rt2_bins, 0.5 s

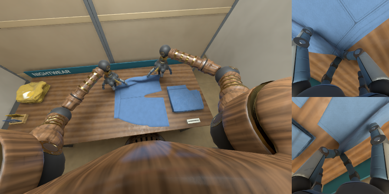R 701 -247 108, 5 0 -100, 100 0 5, 0, tips 0 -9 175, 120 0 176, 0 11 175, -115 0 177. L 659 199 65, 2 0 -100, -100 0 -2, 0, tips 0 13 175, 115 0 177, 0 -6 173, -116 0 177. Base. Camera 100 -11 870, 44 -7 -89, -16 -99 0

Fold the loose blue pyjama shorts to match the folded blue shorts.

0 76 130 166 127 115 128 255 128 128 128 128 128 128 128 128 128 128 128 128 95 129 157 129 113 128 255 128 128 128 128 128 128 128 128 128 128 128 128 128 128 128
